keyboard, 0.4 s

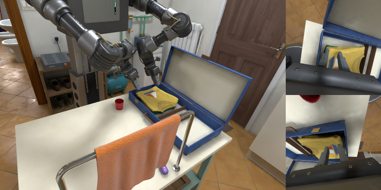R 2 522 895, 47 88 2, -50 25 83, 28. L 131 528 980, 41 91 -4, 51 -26 -82, 28. Base. Camera 624, 4 54 84, 100 -7 0

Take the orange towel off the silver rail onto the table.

R> a9 r41 s23 i1 j2 L> d2 r34 s12 i1 j3
